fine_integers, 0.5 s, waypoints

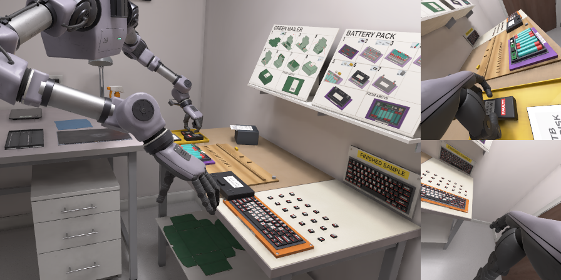R 419 -479 216, 0 0 -100, 100 0 0, 96, tips 15 -12 123, 26 105 124, 5 106 125, -16 106 122, -40 102 103. L 283 571 44, 2 -2 -100, -86 50 -2, 19, tips 16 -23 109, 23 -70 110, 5 -43 75, -11 -40 66, -27 -38 60. Base. Camera 518 -1168 593, -8 95 -32, 99 10 6
41902,-47906,21553,22212,22215,2,9600,1501,-1206,12306,2592,10543,12444,500,10633,12532,-1610,10619,12174,-3972,10202,10318,28348,57061,4401,-15618,27199,-384,1900,1554,-2264,10860,2297,-6979,10976,500,-4349,7452,-1131,-4018,6617,-2709,-3785,5976,0,0,0

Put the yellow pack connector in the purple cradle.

41903,-47929,21556,22210,22219,-5,9600,1499,-1201,12307,2591,10539,12445,500,10631,12533,-1610,10615,12175,-3972,10200,10320,28396,57047,4458,-15621,27198,-388,1869,1564,-2271,10860,2311,-6983,10972,500,-4328,7377,-1133,-4018,6627,-2739,-3778,5906,-821,2855,-1433
